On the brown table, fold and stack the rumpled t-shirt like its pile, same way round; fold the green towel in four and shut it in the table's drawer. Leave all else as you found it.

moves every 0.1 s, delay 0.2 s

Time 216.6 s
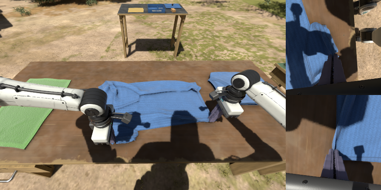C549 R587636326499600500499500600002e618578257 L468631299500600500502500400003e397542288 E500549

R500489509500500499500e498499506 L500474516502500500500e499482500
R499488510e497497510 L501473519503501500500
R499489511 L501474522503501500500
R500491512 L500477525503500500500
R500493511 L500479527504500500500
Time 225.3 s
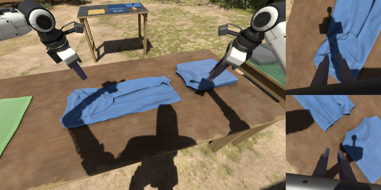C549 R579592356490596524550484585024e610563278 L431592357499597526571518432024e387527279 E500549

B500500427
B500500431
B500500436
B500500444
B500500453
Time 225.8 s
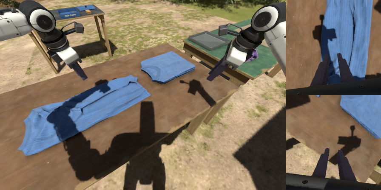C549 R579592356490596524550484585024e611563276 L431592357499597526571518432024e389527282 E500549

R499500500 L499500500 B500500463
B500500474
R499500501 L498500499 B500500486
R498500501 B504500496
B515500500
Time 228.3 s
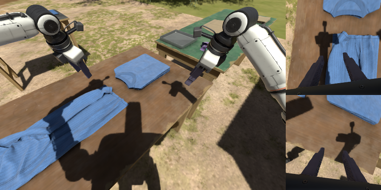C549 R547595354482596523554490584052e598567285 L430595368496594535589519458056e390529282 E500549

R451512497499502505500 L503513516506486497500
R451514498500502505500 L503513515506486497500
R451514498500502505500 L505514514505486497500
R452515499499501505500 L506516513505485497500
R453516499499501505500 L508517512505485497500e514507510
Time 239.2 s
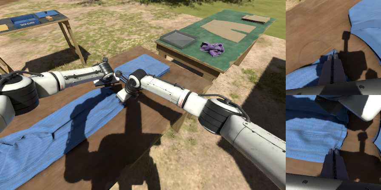C549 R470640356461589522562508578004e554571293 L443640389476584549594507533004e422556297 E500549

R501499500499500499500e502486506 L498500498499500499500
R501491499e503489505 L496493497499501498500
R498479496 L494481496499502497500
R496469493499499500500 L492469494500502497500
R495465492498499499500 L491466492500502496500
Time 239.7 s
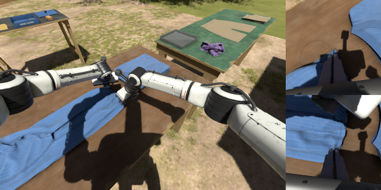C549 R470636355461590522562508578004e556563296 L442636387479585549595505531004e417553296 E500549

R494465491 L489467491499502496500
R491467490498499500500 L488468490499502496500
R490469489497499501500 L487469489500502496500e473481488
R487470486497499501500e495483504 L485470487500502496500
R485471484497499501500 L483471486500501496500
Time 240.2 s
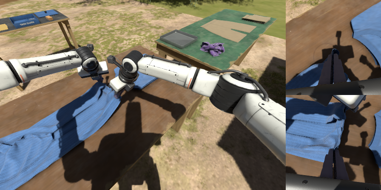C549 R466617350461590518561511578004e557555299 L436617382488586549596498527004e401542290 E500549

R484472483497499501500 L483472485500501496500
R483475482497500501500 L482474484500502497500
R483475482497500500500 L481475484501502497500
R481476481497499500500 L480475484501502496500
R481476481497499501500 L479476482500501496500
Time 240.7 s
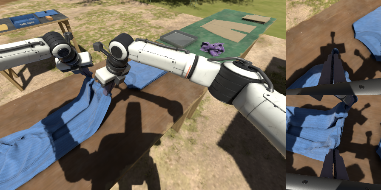C549 R456601339460591513560516578004e552547300 L426601372496586551597490524004e386536279 E500549

R481477480497499502500 L479477482500501497500
R480478479 L479478482501501497500
R480480479498499501500 L478479481501501497500
R479481478497498501500 L476480480501501497500
R479481478497498501500 L476482480501502497500
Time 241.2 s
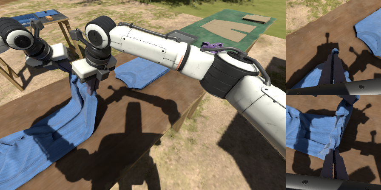C549 R445588328458590508558520579004e544542299 L414588362503585552596484522004e374534264 E500549

R478482478498499501500 L476483480501502497500
R478484477498499502500e484489496 L476483480501501497500
R480487480498499502500e487487496 L479487482e495498484
R485490485498499501500e489489496 L484491487500501498500e494499481
R492495491 L490495493e496501488
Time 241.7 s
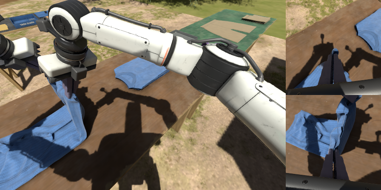C549 R434580317455589504556524579004e535536297 L403580352508584553596479519004e367533248 E500549

L495498498
hold
hold
hold
hold
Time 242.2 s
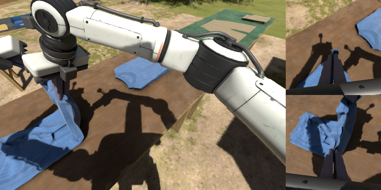C549 R432579315455589503556525579004e534534296 L400579350510584553596478518004e366533245 E500549

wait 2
R501500500 L501500501
R502500501 B500500501
L501500501 B500500503
L501500501 B500500504
R501500500500501500500 L502500502 B500500505
R503500501 L503500503501501500500 B500500506
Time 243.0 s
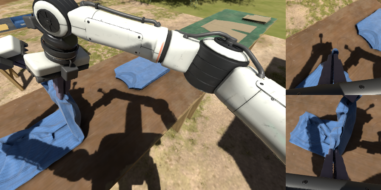C549 R432579315455589503556525579004e534535297 L401579350509584553596478518004e366533245 E500549

R505500502500501500500 L505500504 B500500507
R505500502499501500500 L506500505500501500500 B500500508
R505500503499501500500 L506500505500502500500 B500500509
R506500504499502500500 L507500506500502500500 B500500510
R507500504500502500500 L509500507500502500500 B500500512
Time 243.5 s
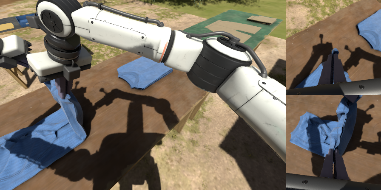C549 R434579317455589504558526578004e536535297 L404579352511584553596478516004e367533248 E500549

R508500504500502499500 L510500507500502500500 B500500513
R509500504500502499500 L511500507500502500500 B500500513
R510500505500502500500 L512500508501502500500 B500500514
R511500506499502500500 L514500509501503500500 B500500515
R511500505499503500500 L514499509500503500500 B500500516
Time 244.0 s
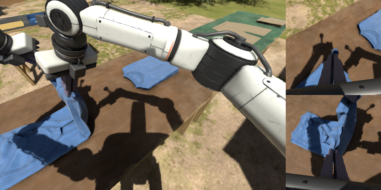C549 R439579320455589507561525575004e540535299 L410579356513584552597478512004e369532254 E500549

R511500505500503500500 L515499510500503500500 B500500517
R512500506500503500500 L516500510500503500500 B500500518
R514500507499503500500 L517500510501503500500 B500500519
R514500506499503500500 L518500510501504500500 B500500520
R515499506500504500500 L519500511500504500500 B500500520
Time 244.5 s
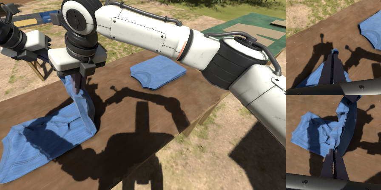C549 R445579323456589509565526571004e546536300 L419579361516584552597478507004e373532261 E500549

R516499506500504500500 L521500511500504500500e511495517 B500500521
R517500507499504499500e515498502 L522500511500504500500 B500500521
R517500507499504499500e515496501 L522499511501504500500 B500500522
R517500506500504500500 L523500511501504500500 B500500523
R518500506500504500500 L524501511500504500500 B500500523
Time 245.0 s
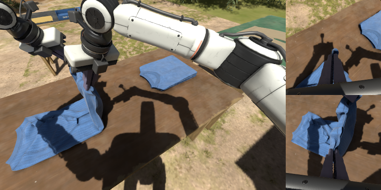C549 R453579327457589512571526566004e553536302 L429579367519584550598478500004e378530268 E500549

R519499507499504500500 L525499511500504499500 B500500523
R519500506499504500500 L526500510500505500500 B500500523
R519500505500504500500 L526500510501505500500 B500500524
R520500505500504500500 L526499510501505500500 B500500524
R520500505499505500500 L526499509501505500500 B500500524
